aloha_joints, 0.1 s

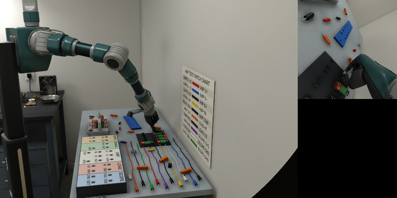R joints 79 54 -136 72 30 13 23, 561 -343 31, 32 -19 -93, 49 87 -1, 7, tips 15 31 124, 15 62 126, 6 44 72, -9 40 64, -21 39 58. Torso joints 892. Base. Camera -447 -1554 627, 61 75 -26, 78 -63 -1
[1.374, 0.934, -2.367, 1.261, 0.531, 0.229, 0.408, 0.07, 0.015, 0.031, 0.124, 0.015, 0.062, 0.126, 0.006, 0.044, 0.072, -0.009, 0.040, 0.064, -0.021, 0.039, 0.058, 0.892, 0.000, 0.000, 0.000]

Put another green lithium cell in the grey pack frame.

[1.424, 0.943, -2.393, 1.275, 0.448, 0.232, 0.504, 0.04, 0.015, 0.032, 0.124, 0.015, 0.059, 0.125, 0.006, 0.044, 0.072, -0.009, 0.040, 0.064, -0.021, 0.039, 0.058, 0.892, 0.000, 0.000, 0.000]
